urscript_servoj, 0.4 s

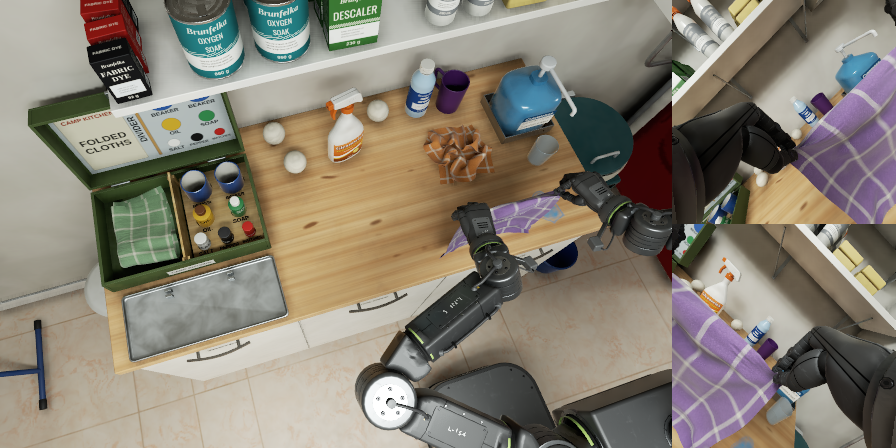R joints 112 43 -95 123 47 -72 81, 541 -74 1160, 44 7 -90, 88 15 45, 0, tips 10 32 105, 18 40 105, 2 41 105, -11 38 102, -24 40 92. L joints 108 56 -91 126 49 -66 70, 543 143 1161, 44 -8 -90, -88 17 -44, 0, tips 14 -28 104, 18 -40 105, 7 -41 106, -10 -39 103, -23 -39 91. Torso joints 720. Base. Camera 270 540 2077, 35 -12 -93, -30 -95 1
servoj([1.9550, 0.7431, -1.6598, 2.1536, 0.8116, -1.2601, 1.4211]) # right
rq_move(255) # right
set_thumb([0.010, 0.032, 0.105]) # right
set_index([0.018, 0.040, 0.105]) # right
set_middle([0.002, 0.041, 0.105]) # right
set_ring([-0.011, 0.038, 0.102]) # right
set_little([-0.024, 0.040, 0.092]) # right
servoj([1.8907, 0.9782, -1.5896, 2.1925, 0.8533, -1.1483, 1.2208]) # left
rq_move(255) # left
set_thumb([0.014, -0.028, 0.104]) # left
set_index([0.018, -0.040, 0.105]) # left
set_middle([0.007, -0.041, 0.106]) # left
set_ring([-0.010, -0.039, 0.103]) # left
set_little([-0.023, -0.039, 0.091]) # left
set_torso([0.720])
set_base([0.000, 0.000, 0.0000])

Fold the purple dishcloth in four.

servoj([1.9294, 0.7552, -1.7283, 2.2070, 0.7457, -1.2384, 1.4845]) # right
rq_move(254) # right
set_thumb([0.016, 0.060, 0.091]) # right
set_index([0.016, 0.024, 0.098]) # right
set_middle([0.004, 0.033, 0.101]) # right
set_ring([-0.011, 0.039, 0.102]) # right
servoj([1.8317, 1.0022, -1.6203, 2.2426, 0.7870, -1.1328, 1.2577]) # left
set_thumb([0.016, -0.053, 0.093]) # left
set_index([0.016, -0.025, 0.097]) # left
set_middle([0.004, -0.032, 0.101]) # left
set_little([-0.023, -0.040, 0.091]) # left
set_torso([0.721])
